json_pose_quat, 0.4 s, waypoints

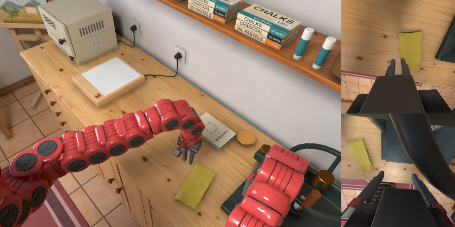R 683 -203 235, 0 0 -100, 0 -100 0, 80. L 682 90 133, 0 0 -100, 29 -96 0, 16. Camera 270 -251 1002, 45 49 -75, 73 -68 0
{"right": {"position": [0.683, -0.203, 0.235], "rotation": [0.001, -1.000, 0.000, 0.001], "gripper": 0.080}, "left": {"position": [0.682, 0.090, 0.133], "rotation": [0.001, 0.989, 0.145, -0.001], "gripper": 0.016}}

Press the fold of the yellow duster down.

{"right": {"rotation": [0.000, -1.000, 0.000, 0.001]}, "left": {"position": [0.643, 0.069, 0.098], "gripper": 0.000}}
